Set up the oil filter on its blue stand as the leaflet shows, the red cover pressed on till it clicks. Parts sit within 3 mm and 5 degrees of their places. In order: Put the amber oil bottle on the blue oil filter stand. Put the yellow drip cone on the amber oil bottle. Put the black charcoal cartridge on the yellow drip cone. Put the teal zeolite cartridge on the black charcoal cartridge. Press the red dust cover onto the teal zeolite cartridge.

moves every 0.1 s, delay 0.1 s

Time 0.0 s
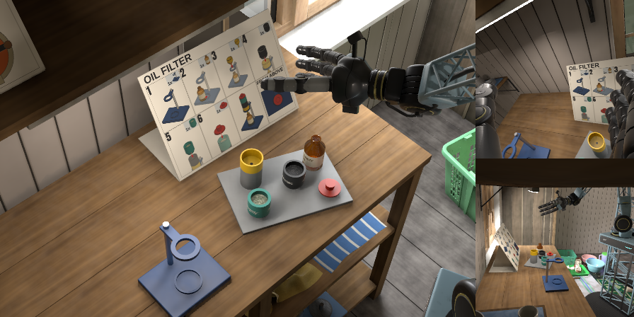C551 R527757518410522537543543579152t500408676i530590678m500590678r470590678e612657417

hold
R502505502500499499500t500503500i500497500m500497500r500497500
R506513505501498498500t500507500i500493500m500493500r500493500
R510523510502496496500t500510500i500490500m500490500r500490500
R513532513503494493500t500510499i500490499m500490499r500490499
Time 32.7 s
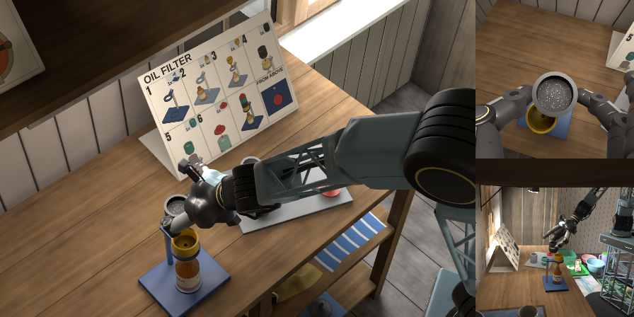C551 R471803464445575536555500584052t500461676i530599675m500536678r470599675e569664390

R506501489e501501485
R508502483e501502477
R508504480e500503474
R506506485e497504477
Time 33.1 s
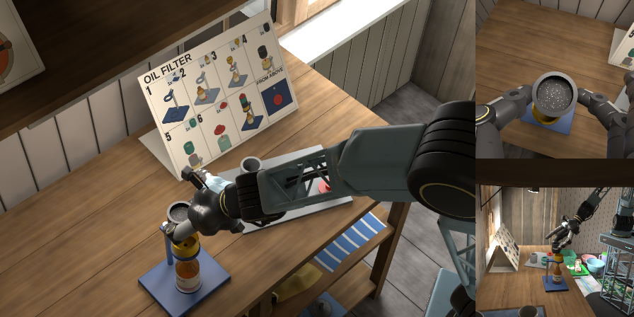C551 R474804458445575536555500584052t500461676i530599675m500536678r470599675e569665383

R504508492e492505484
R501509497e489506490
R500509499e490505494
R500507499
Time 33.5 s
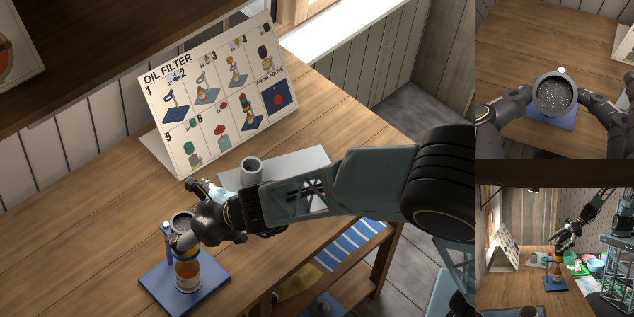C551 R475807456445575536555500584052t500461676i530599675m500536678r470599675e565667378

R501506500
R500506501
R500506500
R500504500
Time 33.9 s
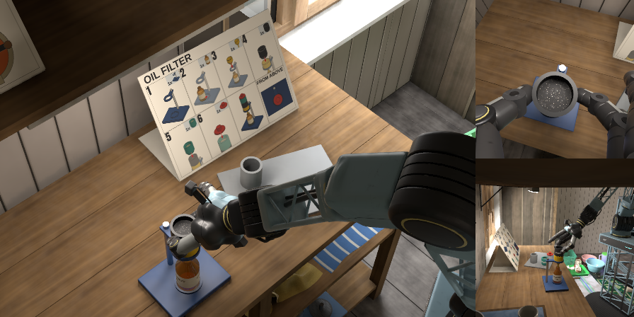C551 R475809456445575536555500584052t500461676i530599675m500536678r470599675e563668377

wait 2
Rt500508498m500487497
Rt500503499m500496499
Rt500499500m500501500
hold
Rt500499500
Rt500499500m500501500
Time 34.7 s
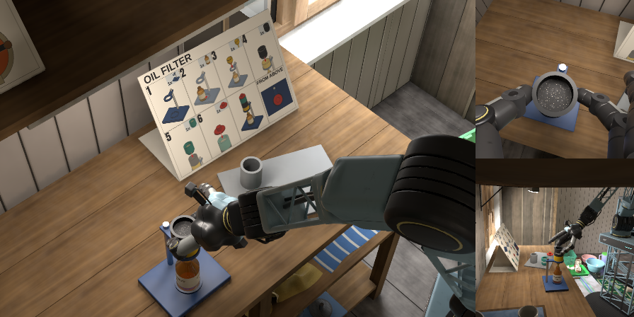C551 R475810456445575536555500584056t500459676i530599675m500538678r470599675e562669376

Rt500497500m500503500
Rt500495500m500505500
Rt500496500i500502499m500504500r500502499
Rt500498500i500513492m500502500r500513492
Ri500514491r500519488
Ri500514491r500518487
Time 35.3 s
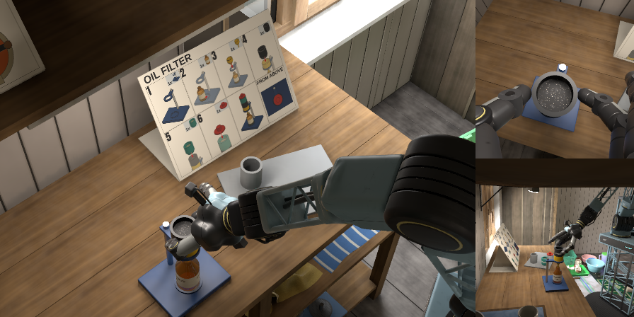C551 R475810456445575536555500584064t500455676i530603673m500542678r470603673e562669376

Ri500513490r500511491
Ri500511491r500507494
Rr500505496
R500499500t500498500m500502500
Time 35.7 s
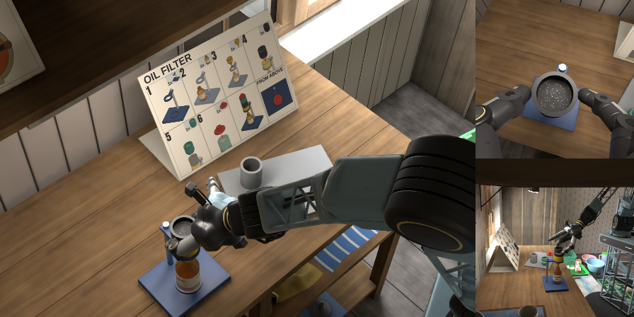C551 R475810456445575536555500584064t500455676i530620661m500542678r470621660e562669376

R500490500t500497500i500502498m500503500r500501499
R501481501
R508474507
R514472514r500501499
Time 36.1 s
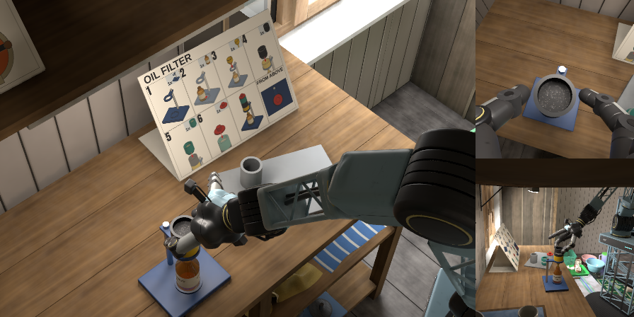C551 R475806456445575536555500584068t500453676i530624657m500545678r470624658e566667378

R520474521500501500500
R523479526500503500500
R525490528500504500500
R525502529500504500500
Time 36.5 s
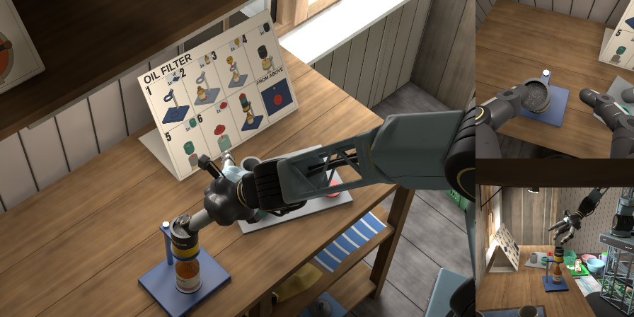C551 R483796464445575537556500583069t500453676i530624657m500545678r470625657e581660388

R527515532500504500500e487504506
R527525533500505500500e470509502
R528534534500506500500e455516499
R526538533500507500500e445522498
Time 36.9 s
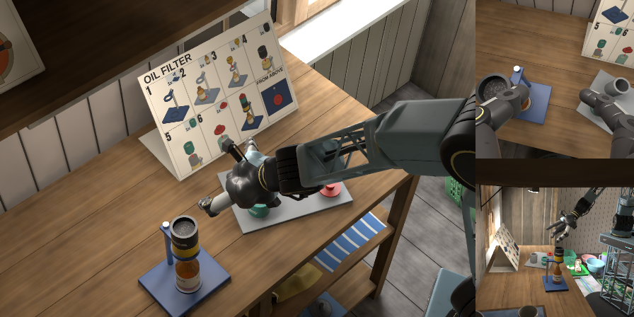C551 R495803478448575540562501579069t500453676i530625657m500545678r470625657e573663391

R525541531501507500500e439528501
R525541531501507500500e437532506
R525542531500506500500e437536512
R524542530500506500500e441540518
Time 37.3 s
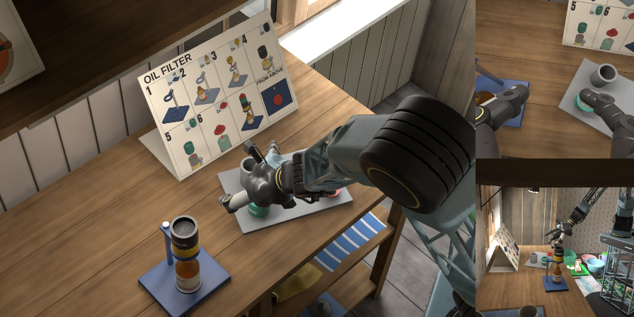C551 R506819491452575545569500572069t500453676i530625657m500545678r470625657e548675395

R522540527500505499500
R520536524501504499500
R517528520501503500500
R513521515
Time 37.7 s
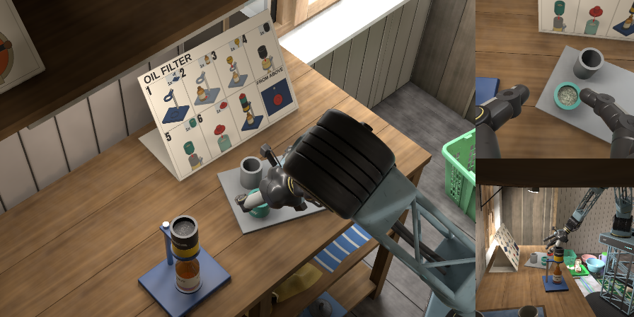C551 R514834501455576548573500568069t500453676i530625657m500545678r470625657e533687402

R507511508
hold
R500500500
hold
